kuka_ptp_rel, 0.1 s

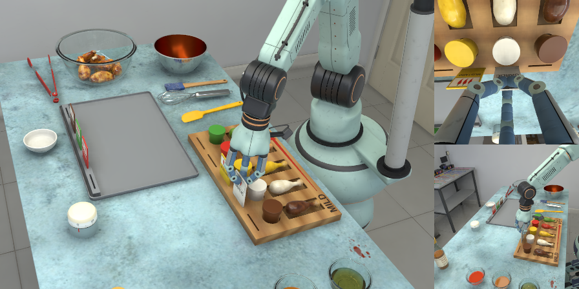R joints -31 3 115 -10 48 -21, 353 201 89, 10 2 -100, 54 84 6, 0, tips 0 -6 146, 6 4 146, -9 6 147. Torso joints 216. Base. Camera 822 978 871, -36 -71 -61, -91 41 7

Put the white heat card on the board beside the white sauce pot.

GRIP(2.6)
